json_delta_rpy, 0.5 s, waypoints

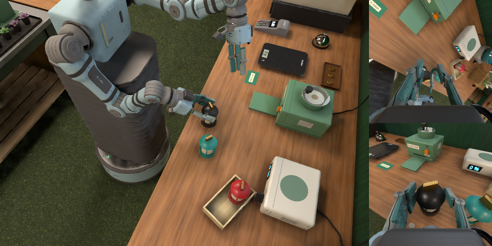R 527 -114 961, 79 35 -51, 42 -90 3, 64. L 586 -7 1107, 29 -29 -91, 64 -65 41, 32. Camera 658 -693 1752, -21 52 -83, 93 37 0

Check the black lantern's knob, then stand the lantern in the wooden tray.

{"right": {"position": {"x": 63.3, "y": 60.8, "z": 58.2}, "rotation": {"roll": -15.1, "pitch": -4.2, "yaw": 21.6}, "grip": 0.34}, "left": {"position": {"x": 2.3, "y": -1.6, "z": -6.6}, "rotation": {"roll": 13.5, "pitch": -7.0, "yaw": -35.7}}}
